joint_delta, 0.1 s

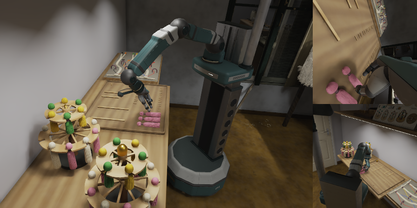R joints -7 64 65 90 128, 553 80 56, -27 44 -86, -68 -72 -16, 19, tips 16 23 124, 15 72 126, 6 43 74. Torso joints 708. Base. Camera 1049 901 658, -47 -72 -51, -85 52 6

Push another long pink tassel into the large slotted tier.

R490514507478501500t500500500i500499500m500500500
